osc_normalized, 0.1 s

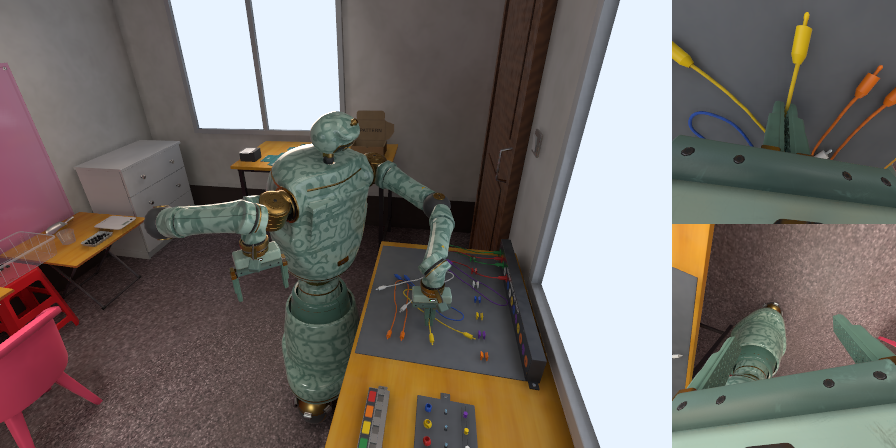R 298 -427 259, 0 1 -100, -36 -93 -1, 110. L 553 -21 26, -1 1 -100, -78 -62 0, 3. Base. Camera 993 -800 860, -64 60 -48, 70 71 -5

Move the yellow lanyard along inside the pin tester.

[0.000, 0.000, 0.000, 0.000, 0.000, 0.000, -1.00, 0.000, -0.004, -0.009, 0.002, 0.002, -0.015, 0.99, 0.000, 0.000, 0.000]
